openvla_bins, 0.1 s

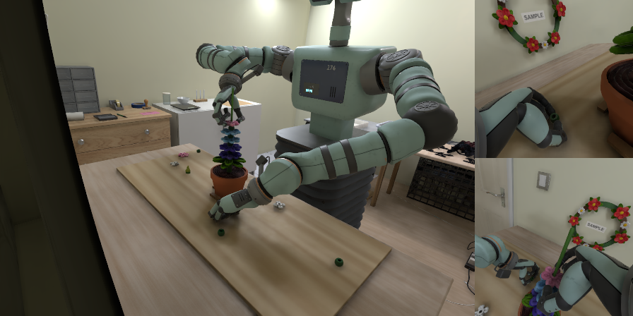R -13 -84 671, 30 95 1, -70 23 -67, 22, tips 14 16 91, 14 63 91, 5 38 52. L -35 147 642, -29 63 72, 87 -14 47, 7, tips 14 -26 91, 14 -55 92, 5 -37 62. Camera 1207, 5 -93 -37

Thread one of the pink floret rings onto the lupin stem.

125 126 131 128 128 128 82 127 127 128 128 129 128 128 128 128 128 128 128 128 128 128 20 129 127 127 128 128 128 128 128 128
